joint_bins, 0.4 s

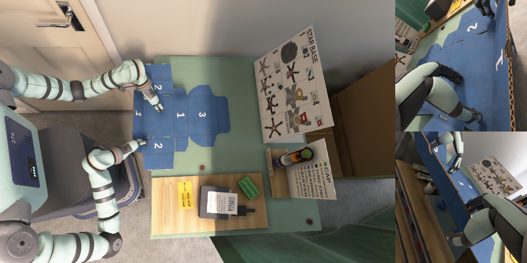R joints 31 24 -64 126 18 -106 96, 371 -5 15, 25 6 -97, 94 23 26, 36, tips 13 15 104, 18 64 105, 4 64 105. L joints 30 12 -1 101 79 -120 0, 484 162 18, -4 8 -100, -47 88 9, 68, tips 13 2 104, 17 -79 106, 4 -79 105. Torso joints 224. Base. Camera 493 -245 930, 15 24 -96, 94 -33 7

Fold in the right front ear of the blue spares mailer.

132 129 134 126 133 131 124 115 128 128 128 128 128 128 128 128 128 128 128 128 128 128 128 128 233 128 128 128 128 127 127 128 126 128 128 128 128 128
